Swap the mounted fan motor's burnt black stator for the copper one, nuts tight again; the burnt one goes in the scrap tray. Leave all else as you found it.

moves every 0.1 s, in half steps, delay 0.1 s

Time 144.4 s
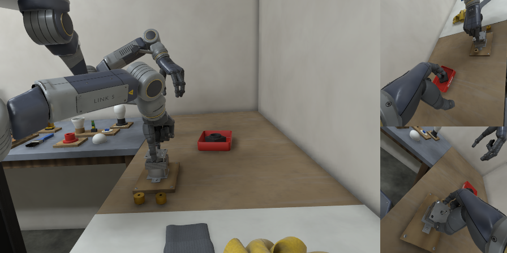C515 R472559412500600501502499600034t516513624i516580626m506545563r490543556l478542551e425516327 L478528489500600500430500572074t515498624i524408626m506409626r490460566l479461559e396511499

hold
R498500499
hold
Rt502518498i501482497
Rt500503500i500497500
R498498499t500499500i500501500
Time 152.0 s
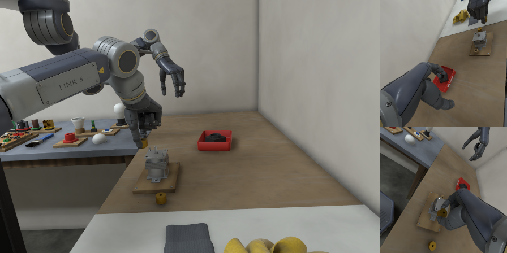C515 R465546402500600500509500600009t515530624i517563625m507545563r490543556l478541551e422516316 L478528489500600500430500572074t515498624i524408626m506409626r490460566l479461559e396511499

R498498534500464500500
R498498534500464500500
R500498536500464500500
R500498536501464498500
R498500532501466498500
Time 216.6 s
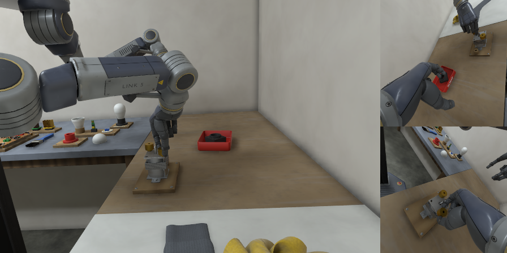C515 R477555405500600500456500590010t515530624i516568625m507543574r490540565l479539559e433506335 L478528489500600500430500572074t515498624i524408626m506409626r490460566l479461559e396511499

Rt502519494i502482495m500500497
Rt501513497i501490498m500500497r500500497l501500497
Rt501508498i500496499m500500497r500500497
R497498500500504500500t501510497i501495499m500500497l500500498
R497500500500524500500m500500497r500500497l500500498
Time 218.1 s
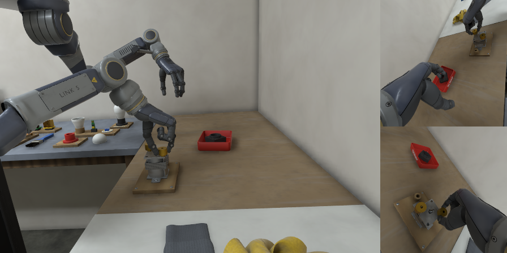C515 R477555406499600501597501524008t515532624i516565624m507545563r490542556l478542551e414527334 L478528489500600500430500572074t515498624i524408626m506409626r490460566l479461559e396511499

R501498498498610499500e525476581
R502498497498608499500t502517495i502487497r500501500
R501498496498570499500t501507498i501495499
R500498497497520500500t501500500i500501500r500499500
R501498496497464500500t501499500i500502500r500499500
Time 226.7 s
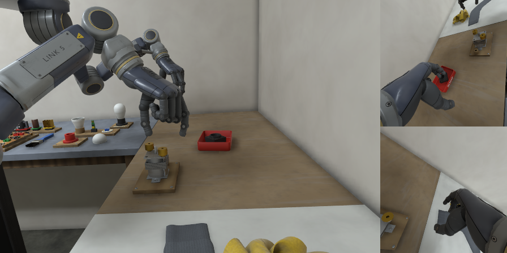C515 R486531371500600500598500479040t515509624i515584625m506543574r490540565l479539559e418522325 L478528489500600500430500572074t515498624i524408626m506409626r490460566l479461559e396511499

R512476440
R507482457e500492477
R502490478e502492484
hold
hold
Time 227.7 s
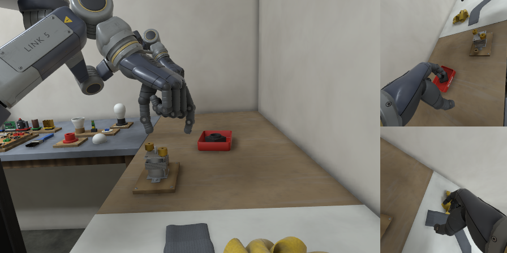C515 R488527361500600500598500478040t515509624i515584625m506543574r490541566l479539559e418521319 L478528489500600500430500572074t515498624i524408626m506409626r490460566l479461559e396511499

hold
hold
hold
hold
hold
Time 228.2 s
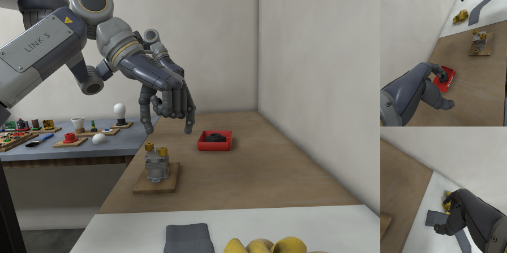C515 R488527361500600500598500478040t515509624i515584625m506543574r490541566l479539559e418521320 L478528489500600500430500572074t515498624i524408626m506409626r490460566l479461559e396511499

done
